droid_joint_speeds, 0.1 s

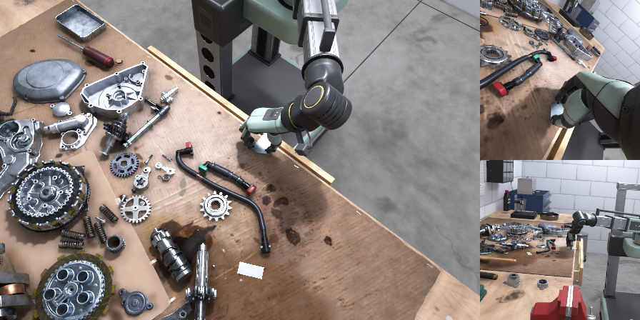R joints 53 98 108 111 -37 -109 102, 315 -536 817, 0 0 -100, -96 -28 0, 34, tips 14 23 125, 24 70 125, 6 73 126, -10 43 57. Torso joints 423. Camera 541 -900 1535, -29 37 -88, 75 66 3

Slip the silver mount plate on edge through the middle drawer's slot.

[-0.03, 0.00, -0.001, -0.002, 0.03, -0.09, 0.13, 0.80, 0.000, 0.000, 0.000, 0.000, 0.000, 0.000, 0.000, 0.000, 0.000, 0.000, 0.000, 0.000, 0.000]
